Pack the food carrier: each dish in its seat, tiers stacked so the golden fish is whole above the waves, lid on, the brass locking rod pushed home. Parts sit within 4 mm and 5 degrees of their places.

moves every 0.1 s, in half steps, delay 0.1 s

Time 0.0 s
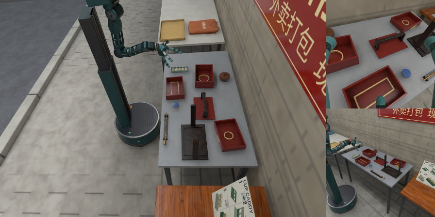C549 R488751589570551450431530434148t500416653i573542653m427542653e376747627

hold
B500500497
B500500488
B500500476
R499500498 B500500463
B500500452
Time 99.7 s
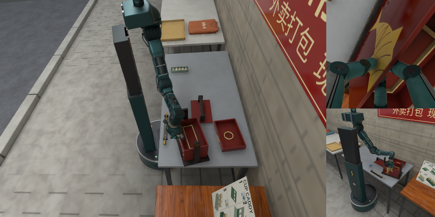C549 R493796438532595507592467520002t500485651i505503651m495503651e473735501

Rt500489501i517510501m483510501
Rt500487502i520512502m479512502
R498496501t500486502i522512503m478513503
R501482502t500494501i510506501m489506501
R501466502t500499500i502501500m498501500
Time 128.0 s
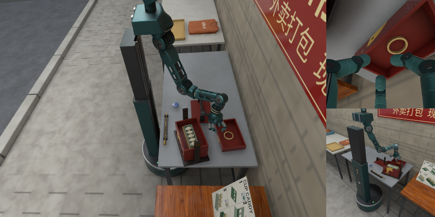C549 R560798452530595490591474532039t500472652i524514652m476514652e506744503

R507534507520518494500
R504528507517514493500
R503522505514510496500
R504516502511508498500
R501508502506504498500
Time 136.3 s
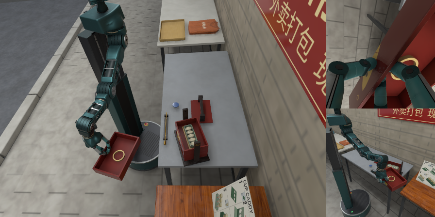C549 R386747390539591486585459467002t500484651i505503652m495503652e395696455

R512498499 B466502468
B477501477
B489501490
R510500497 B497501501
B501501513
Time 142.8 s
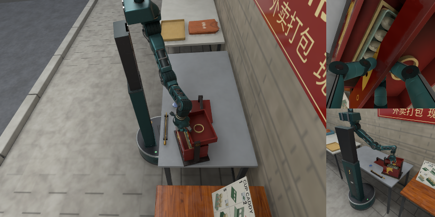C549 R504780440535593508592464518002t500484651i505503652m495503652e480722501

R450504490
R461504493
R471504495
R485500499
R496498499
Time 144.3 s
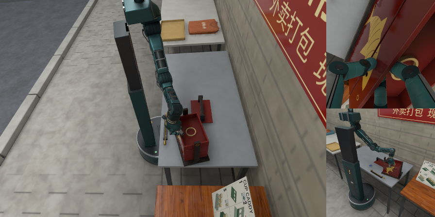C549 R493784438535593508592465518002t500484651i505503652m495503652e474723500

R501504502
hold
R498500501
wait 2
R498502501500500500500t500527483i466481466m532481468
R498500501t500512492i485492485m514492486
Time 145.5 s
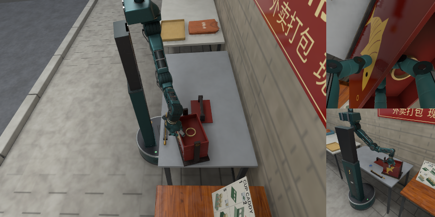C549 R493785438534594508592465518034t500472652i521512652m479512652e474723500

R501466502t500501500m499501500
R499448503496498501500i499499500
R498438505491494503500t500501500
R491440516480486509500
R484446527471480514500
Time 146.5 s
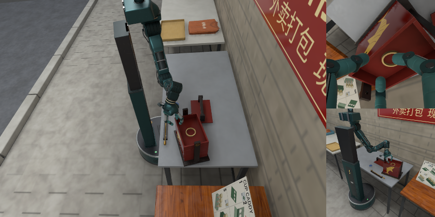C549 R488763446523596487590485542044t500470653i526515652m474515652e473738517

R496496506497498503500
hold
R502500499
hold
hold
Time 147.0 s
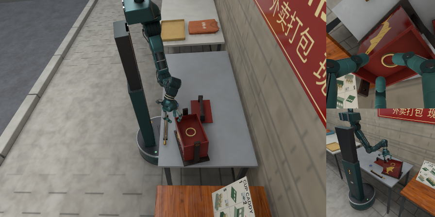C549 R486760449520596481588491547044t500470653i526515652m474515652e472739520

B497500504
B489500515
B478499531
R496500499 B467499547
B459498559
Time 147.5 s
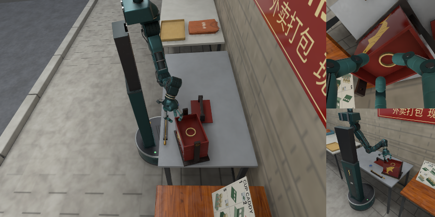C549 R487760450521596482586491551044t500470653i526515652m474515652e470739520

R494498500 B454497567
R498500500 B451497571
R502500500500498500500 B452497567
B456497562
B463498552
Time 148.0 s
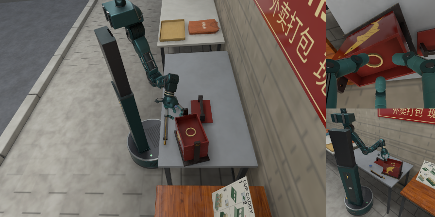C549 R488760458525596488570491570044t500470653i526515652m474515652e455739522

R502502500 B473499538
B484499522
R504500502
hold
hold
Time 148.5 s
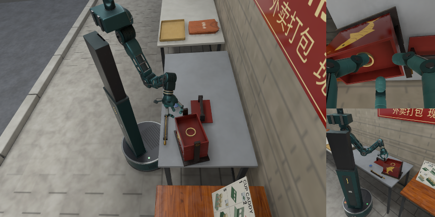C549 R488760461526596492561490579044t500470653i526515652m474515652e447740521

hold
R496500498
hold
hold
hold
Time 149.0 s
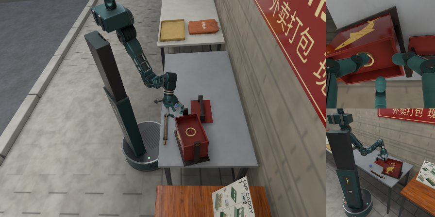C549 R488760461526596491561491579044t500470653i526515652m474515652e447739521

hold
R502496522496494500500t500495500i504502500m496502500
R503492546490488501500t500490500i509505500m491505500
R501494570488482501500t500486500i512507500m488507500
R502500586486478501500
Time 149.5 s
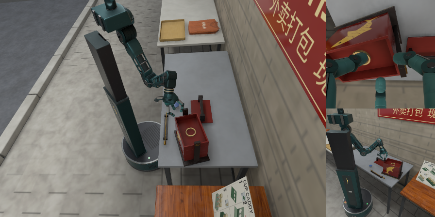C549 R489759465526596489558494581052t500465653i529517652m471517652e447741524

R501520596486472503500
R501544600487470507500
R501564598491468509500
R500572592493468508500
R498578588497468508500
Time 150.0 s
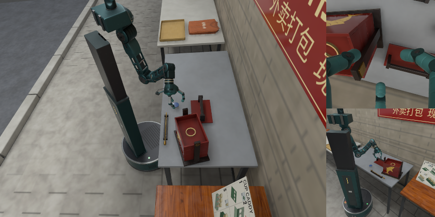C549 R489765488525595484538505592073t500455653i538522652m461522652e435750544

R498580586499468510500
R498580586501468512500
R498580584503468512500
R497576578505470512500
R497570572505472514500
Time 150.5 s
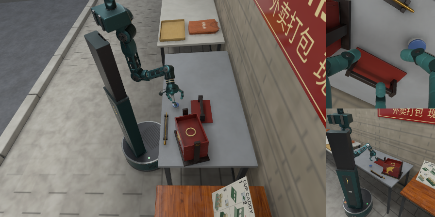C549 R489788514519598489506510599073t500455653i539522652m461522652e418753554

R498562562505474516500
R498554554507476515500
R499548548507480515500
R499540542505482512500
R500532534505486510500
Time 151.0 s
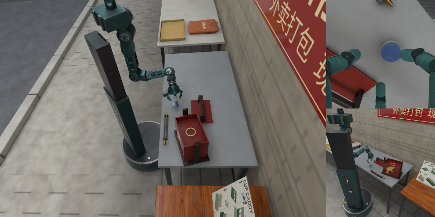C549 R488805530506600497482504598073t500455653i539522652m461522652e415753555

R498524526505490508500
R499514512
R502504504500498502500
hold
hold
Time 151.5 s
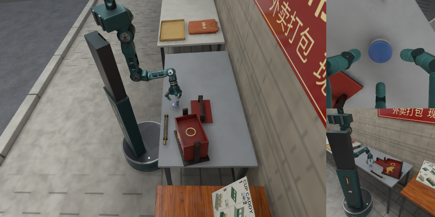C549 R487810536500600500474500597073t500455653i539522652m461522652e417753555

R498522498t500503500i498499500m502499500
R498546496t500505500i496498500m504498500
R498556496t500505500
R498552498t500509498i489493498m511493498
R498542498t500501500i499499500m502499500
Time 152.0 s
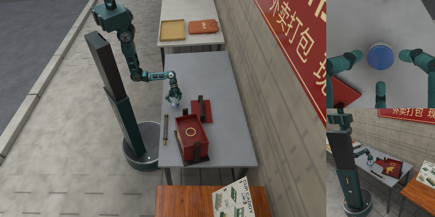C549 R487816536500600500474500596068t500458653i537521652m463521652e418753555

R498532498502500498500
R500518498t500497501
R498506500500500500500
hold
hold
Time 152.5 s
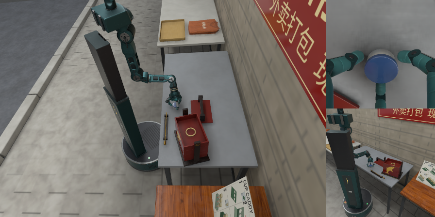C549 R487825535500600501474499596062t500461653i534520652m466519652e418753555

Rt500503500i498499500m502499500
Rt500505500i496498500m504498500
Rt500505500
Rt500505500i496498500m504498500
Rt500505500i496498500m504498500
Rt500505500i496498500m504498500
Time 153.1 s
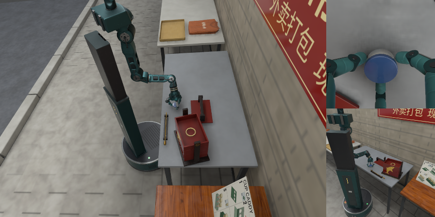C549 R487825535500600500474500596054t500465653i531518652m469518652e418753555

Rt500501500i496498500m500500501
Rt500507497i492495497m509495497
Rt500521491i476486488m526485487
Rt500532483i463479476m539477474
Rt500534482i460477473m541476471
Ri461478474m540477472
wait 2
R502476500
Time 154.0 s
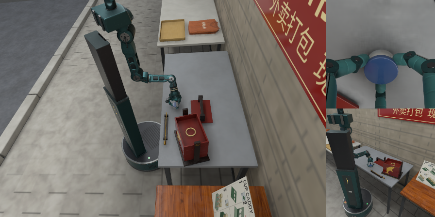C549 R487825535500600500474500596044t500471651i527515651m473516652e418753555

R504450496
R513434487
R524426474
R539426457
R550430443500502500500
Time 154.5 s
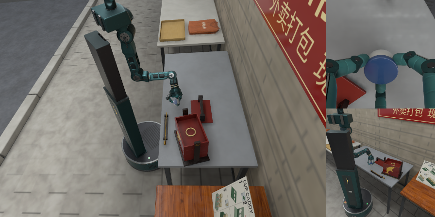C549 R489814533500600500474500596044t500471651i527515651m473516651e419753554

R557436436
R559436436
R559436434
R557438436
R557438434500502500500
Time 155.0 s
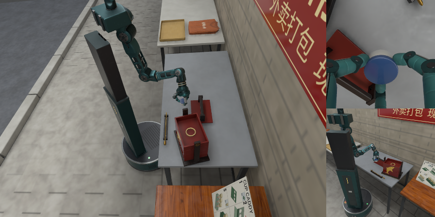C549 R503796517500600501474499597044t500471651i527515651m473516651e437750549

R555438434
R557436432
R553438431
R551440429
R545444425
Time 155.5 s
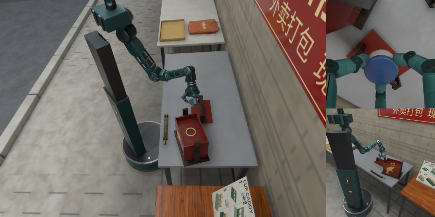C549 R519778497500600501475499597044t500471651i527515651m473516651e457741538

R536450414498502500500
R522460407
R509472400500502498500
R493482397500504498500
R477492400
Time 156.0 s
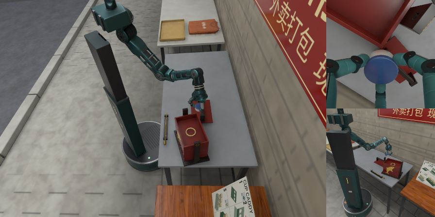C549 R527766474499600501476499597044t500471651i527515651m473516651e469727523

R466500405498502500500t500532483i461479475
R460506417498502500500
R459508431
R460508443
R463510451498502500500i461479475
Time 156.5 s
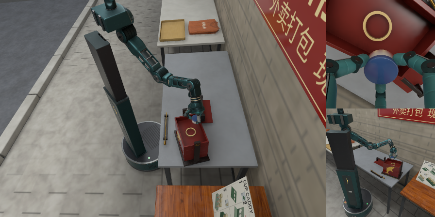C549 R518767450499600501479499598044t500471651i527515651m473516651e467721510

R471510462i461479475
R478506472i461479475
R487502485498500498500i461479475
Rt500532484i461479475m540476472
Ri461479475
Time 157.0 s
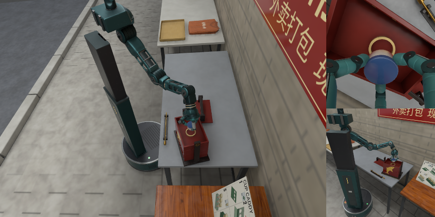C549 R511769441500600500479500598044t500471651i527515651m473516651e463720506

R500500502i461479475
Ri461479475
Ri461479475
R498508502i461479475
R496524504i461479475
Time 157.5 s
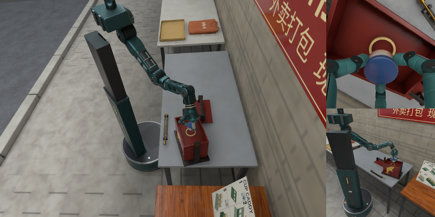C549 R511769441500600500479500598044t500471651i527515651m473516651e463721506

R496536504502502500500i461479475
R498538502i461480475
R500534500i461480475
R500528500i461480475
R500518500i461480475
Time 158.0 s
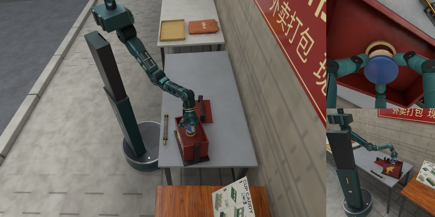C549 R510778441500600501480499598044t500471651i527515651m473516651e462722506

Ri461480475
Ri461480475
Ri461480475
Ri461480475
R500502500500500498500i461480475
R500506500i461480475
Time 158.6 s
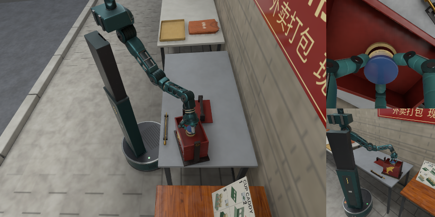C549 R511780441500600501480499598044t500471651i527515651m473516651e462722507

R500510500498498498500i461480475
R500510500i461480475
R498510502500500500500i461480475
R498512502i461480475
R500512500i461480475
